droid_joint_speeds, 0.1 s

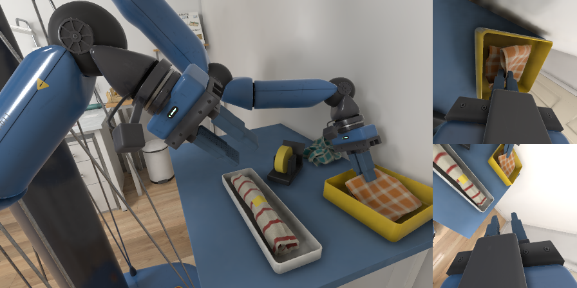R joints -33 -10 141 -7 -85 -68, 426 -19 257, 66 29 -70, 72 4 69, 29. L joints 14 30 57 27 -73 25, 672 259 56, 34 -37 -87, 60 -63 50, 8. Torso joints 712. Base. Camera 500 -292 397, -34 84 -42, 94 33 -10

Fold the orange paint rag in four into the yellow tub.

[0.00, 0.00, 0.00, 0.00, 0.00, 0.00, 0.69, 0.02, -0.05, 0.03, 0.01, 0.01, -0.03, 0.95, 0.000, 0.000, 0.000, 0.00]
